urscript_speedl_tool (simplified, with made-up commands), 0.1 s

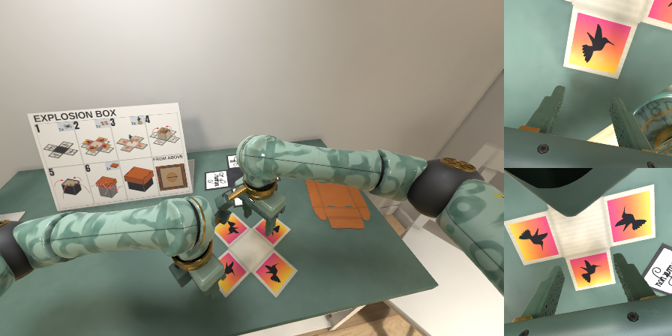R 16 432 287, 0 100 0, -71 -1 70, 62. L -103 465 162, -1 100 -2, 71 -1 -70, 57. Base. Camera 1326, 0 66 75, 100 0 0

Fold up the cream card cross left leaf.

right: speedl(in_tool([0.009, -0.017, 0.198, 0.01, 0.00, 0.04]), a=5)
right: rq_move(174)
left: speedl(in_tool([0.010, -0.001, 0.092, 0.03, -0.01, 0.04]), a=5)
left: rq_move(170)
set_base([0.000, 0.000, 0.00])
